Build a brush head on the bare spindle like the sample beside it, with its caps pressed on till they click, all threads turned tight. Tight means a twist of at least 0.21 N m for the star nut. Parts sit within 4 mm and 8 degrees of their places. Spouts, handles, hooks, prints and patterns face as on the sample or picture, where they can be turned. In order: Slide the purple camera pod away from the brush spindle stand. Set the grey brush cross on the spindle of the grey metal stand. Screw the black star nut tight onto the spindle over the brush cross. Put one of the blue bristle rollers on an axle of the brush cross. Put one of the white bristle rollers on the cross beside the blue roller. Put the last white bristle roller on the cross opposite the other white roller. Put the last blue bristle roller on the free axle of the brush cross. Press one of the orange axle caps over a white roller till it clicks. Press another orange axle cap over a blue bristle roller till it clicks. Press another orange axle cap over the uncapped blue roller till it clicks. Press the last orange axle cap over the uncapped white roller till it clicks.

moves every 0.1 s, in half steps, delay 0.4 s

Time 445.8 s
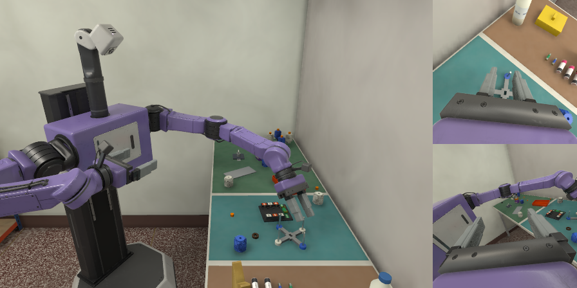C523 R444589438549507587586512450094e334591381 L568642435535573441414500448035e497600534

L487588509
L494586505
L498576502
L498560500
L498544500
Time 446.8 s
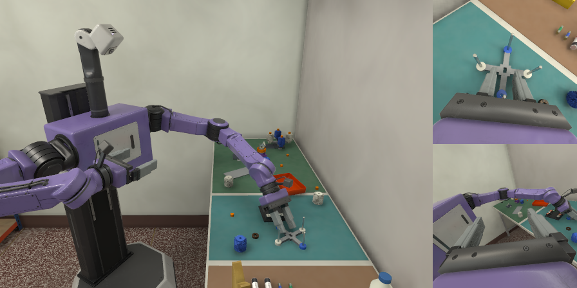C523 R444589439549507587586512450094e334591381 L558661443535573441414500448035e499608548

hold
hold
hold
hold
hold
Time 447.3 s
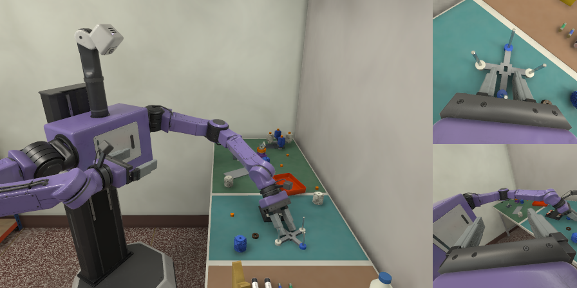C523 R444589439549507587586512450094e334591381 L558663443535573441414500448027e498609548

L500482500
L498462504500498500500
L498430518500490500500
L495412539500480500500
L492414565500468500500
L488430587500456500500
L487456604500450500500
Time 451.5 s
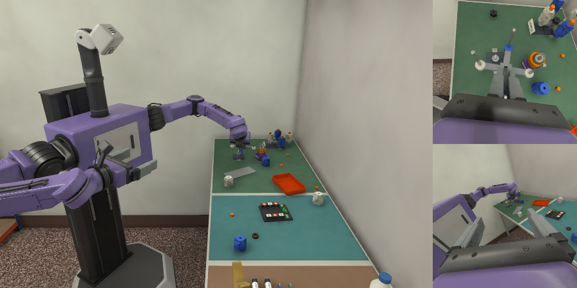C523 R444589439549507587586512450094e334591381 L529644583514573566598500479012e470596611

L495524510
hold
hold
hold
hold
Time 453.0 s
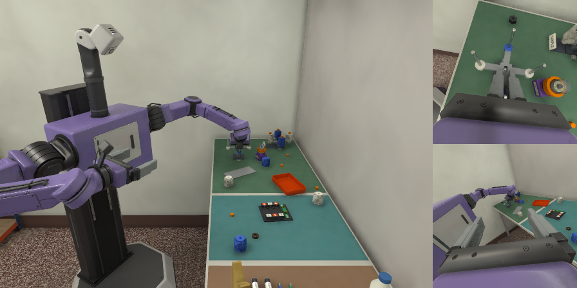C523 R444589439549507587586512450094e334591381 L526650594500573568600500499012e466598614

L500514500
L500514500
L500514500
L500514500
L500514500
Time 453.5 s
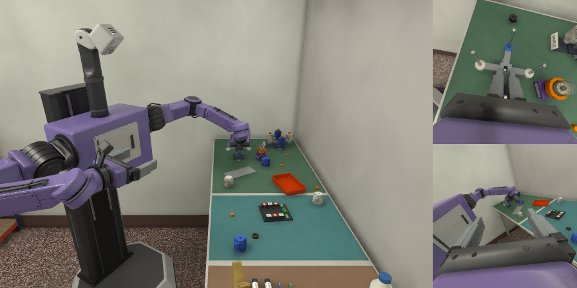C523 R444589439549507587586512450094e334591381 L526653595500573568600500499012e465598614

L500514500
L500514500
L500514500
L500514500
L500512500
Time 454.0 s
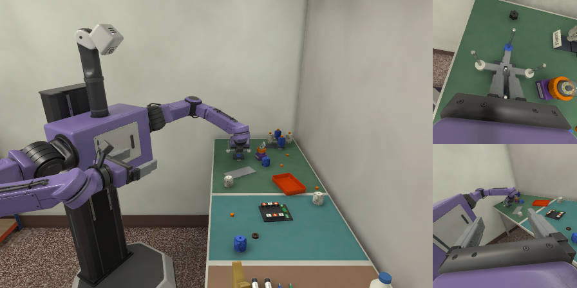C523 R444589439549507587586512450094e334591381 L526656595500573568600500499012e466598614

hold
L500500500500500500500
hold
hold
L500500500498500500500
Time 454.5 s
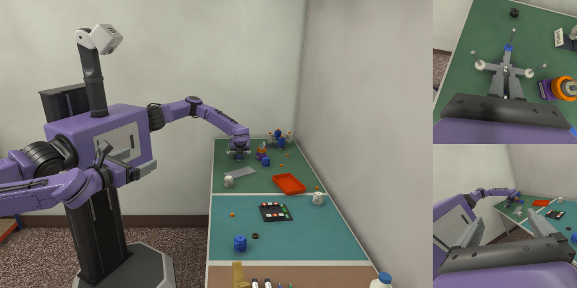C523 R443589439549507587586512450094e334591381 L526657595501573569600500499012e467598613

hold
hold
L500502500500500500519
hold
hold
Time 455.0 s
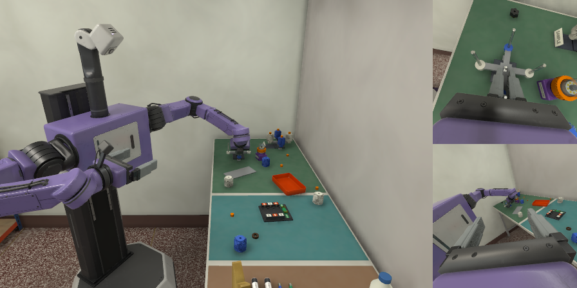C523 R444589439549507587586512450094e334591381 L526657595501573569600500499012e466598613

hold
hold
hold
L500484500
L500464500
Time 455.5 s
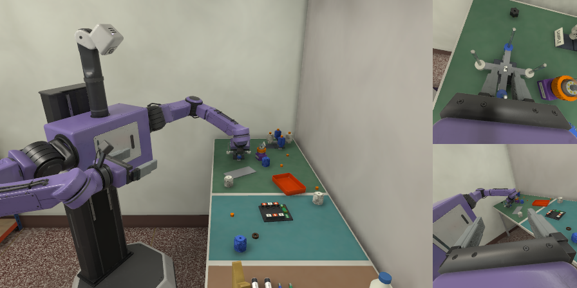C523 R444589439549507587586512450094e334591381 L526658595501573569600500499031e467598613

L500434500
L499412506496500500500
L501410532486502501500
L502422566474502500500
L503448598462504501500
L502470618454504502500
L503488624452504502500
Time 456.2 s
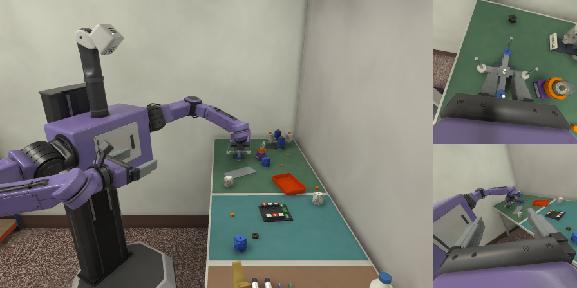C523 R444589439549507587586512450094e334591381 L526650595501573568600500499031e465598614

L503498626450504500517
L503504626450504500500
L503508626450504500500
L503514626450504500500
L503522622452506502500
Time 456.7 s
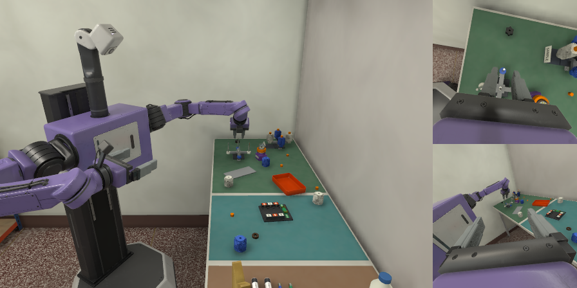C523 R444589439549507587586512450094e334591381 L527640611501587550600501497031e452604620

L502538612454504502500
L503550598462504501500
L502562570472502500500
L502564546484502499500
L502556524
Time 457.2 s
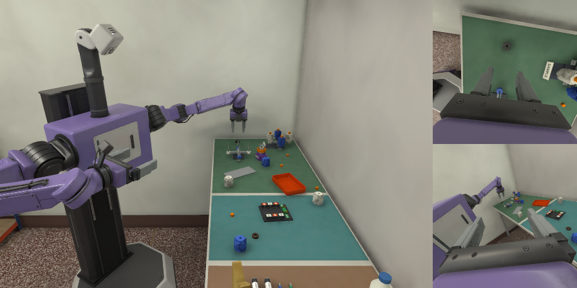C523 R444589439549507587586512450094e334591381 L527642634500598519600501494048e446610621

L499548514
L499538510
L497526508490500503500
R503498508
L494512505486500503500
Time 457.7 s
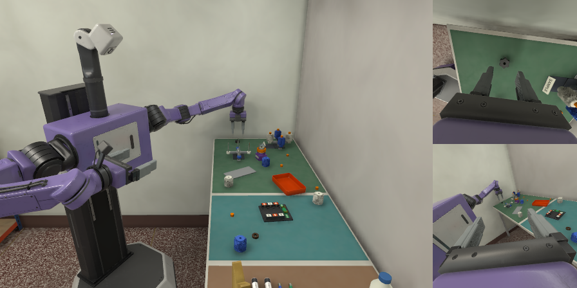C523 R443589438549507587586512450094e333591381 L528650647501600504600500492048e450611620

L496512504
hold
hold
L498512502
hold
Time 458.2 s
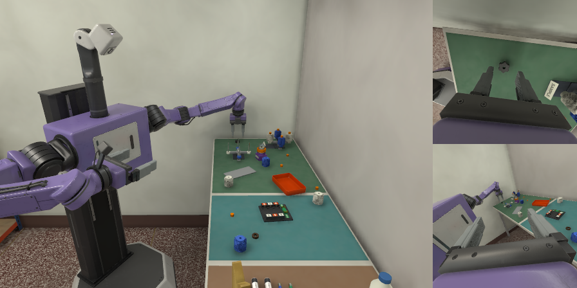C523 R443589438549507587586512450094e333591381 L528654648501600506600500492048e449613619

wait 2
L496526502
L496540502
L496556502
L498564502
L498560502
L498550502
hold
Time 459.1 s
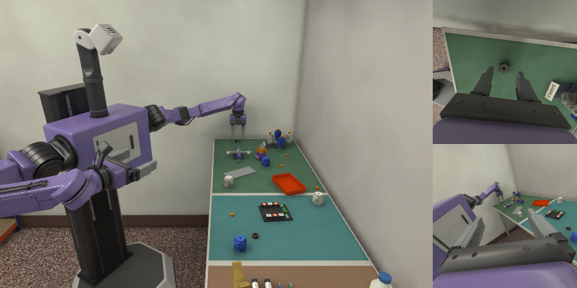C523 R443589438549507587586512450094e334591381 L528655648501600507600500492048e449613619

L496524504486500503460
L496516504486500503460
L496514502486500503460
L496512502484500503490
L496512502486500503490
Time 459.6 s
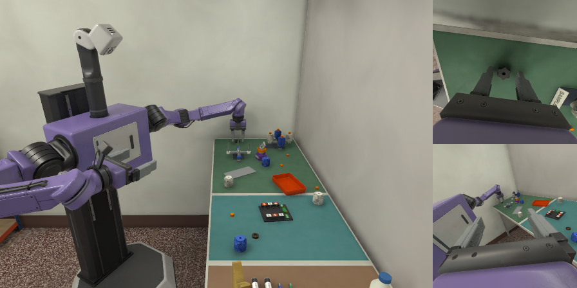C523 R443589438549507587586512450094e334591381 L528663648501600506600500492048e449616618

L496512502486500503490
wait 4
L496496502
L496476502
L498442496486498501500
R498498502 L497406486488494501500
L497378462490488501500
R496498500 L494372434492476501500
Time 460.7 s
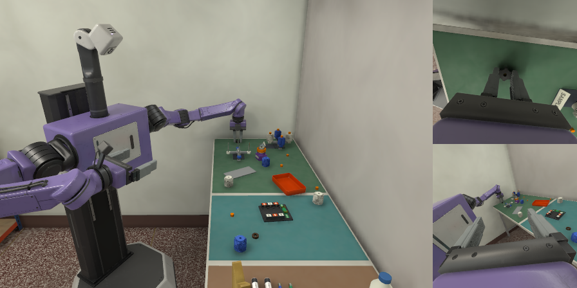C523 R444589438549507587586512450094e334591381 L528663648501600506600500492026e449616618

R498500500 L497392400496466500500
L499414374500458502500
L498436356500452502500
R498500498 L495452348500450502500
L494472344498448502500
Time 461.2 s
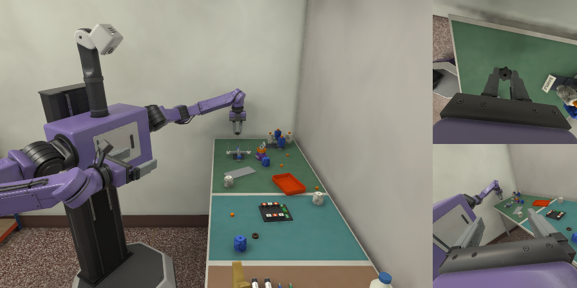C523 R443589439549507587586512451094e334591381 L527647643501600500600499500026e449611620

L495494346498448502500
R502500500 L494526362498452500500
L494554384500460500500
L495572418500472500500
L495576448500482500500
